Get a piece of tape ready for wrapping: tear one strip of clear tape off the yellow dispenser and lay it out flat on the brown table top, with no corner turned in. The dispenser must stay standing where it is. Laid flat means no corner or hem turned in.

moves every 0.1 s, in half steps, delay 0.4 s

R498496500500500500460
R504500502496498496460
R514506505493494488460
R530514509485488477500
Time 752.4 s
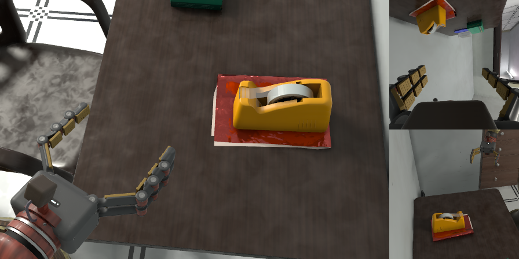C561 R478647336551515584415497552132e408539291

R544520512479482469460
R549522514478480463460
R549522514478480461460
R547522514478480459460
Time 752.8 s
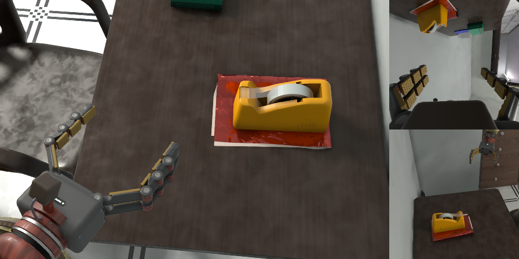C561 R480648336550515585413503550126e409540292

R549522514478482459460
R547522514478482459460
R549522514480482459460
R547524516480482459460
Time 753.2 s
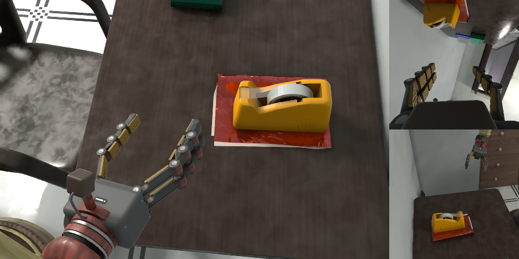C561 R491653339541517590412533534090e417547292

R547526516480482459464
R545524518482482457500
R545526518482480457500
R543528520482480457500
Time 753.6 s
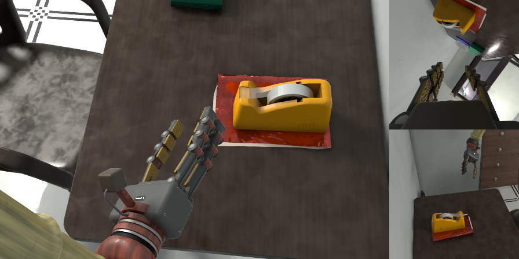C561 R501658343533519592423561515054e425554294

R543528522482480457500
R539530524484480457500
R537532524486480457500
R535534528486480457500
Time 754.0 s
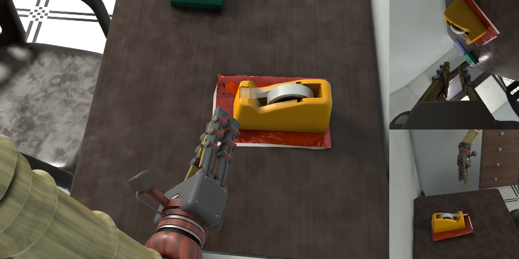C561 R511664347526523594444583496022e432563296

R535534528486480457500
R533534529486480457500
R533534529486480457500
R527530525490482462500
